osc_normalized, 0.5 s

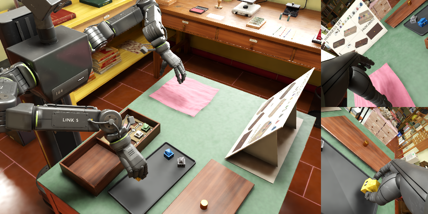R 623 -175 907, 0 0 -100, 99 -14 0, 12, tips 12 22 104, 14 55 105, 6 37 55, -8 33 49, -17 33 45. L 461 259 970, 0 0 -100, -100 0 0, 81, tips 13 10 103, 18 -89 104, 3 -90 105, -11 -90 102, -24 -88 86. Base. Camera 984 -570 1630, -44 63 -64, 82 57 0

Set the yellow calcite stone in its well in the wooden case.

[-0.518, 0.485, 0.006, 0.002, 0.014, 0.100, 1.00, 0.006, 0.002, -0.002, 0.000, 0.000, 0.000, 0.000, 0.006, -0.015, 0.000, 0.006, -0.004, -0.004, 0.013, -0.009, 0.000, 0.000, 0.000, 0.000, 0.000, 0.000, -1.00, 0.000, 0.000, 0.000, 0.000, 0.000, 0.000, 0.000, 0.000, 0.000, 0.000, 0.000, 0.000, 0.000, 0.000, 0.000, 0.000, 0.000, 0.000]
